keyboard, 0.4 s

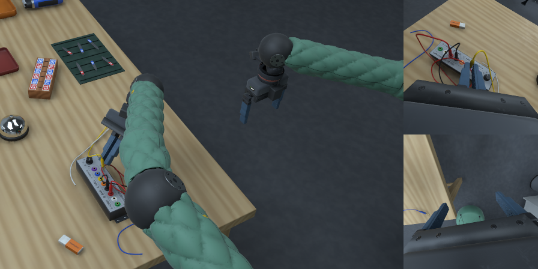R 292 1053 1172, 0 100 0, 79 0 61, 110. L -113 1126 1013, -43 65 -62, -82 0 57, 7. Camera 1214, 9 70 71, 99 -12 0

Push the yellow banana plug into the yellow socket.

L> a2 f9 s12 k5 e1 j3 x7
